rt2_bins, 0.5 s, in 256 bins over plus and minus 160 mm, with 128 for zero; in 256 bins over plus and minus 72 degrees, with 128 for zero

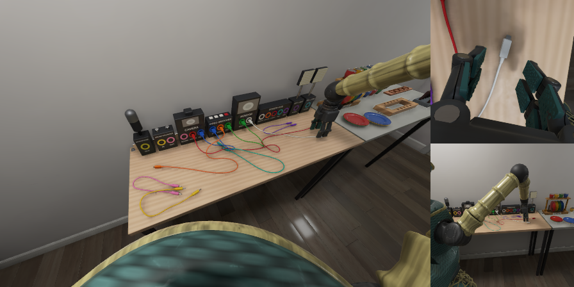R 779 -517 896, 2 -17 -99, -99 -12 0, 56. Base. Head 5 46. Camera 131 6 1415, 70 6 -72, 8 -100 0

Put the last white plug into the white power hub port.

0 127 127 126 129 127 128 128 128 128 128 128 128
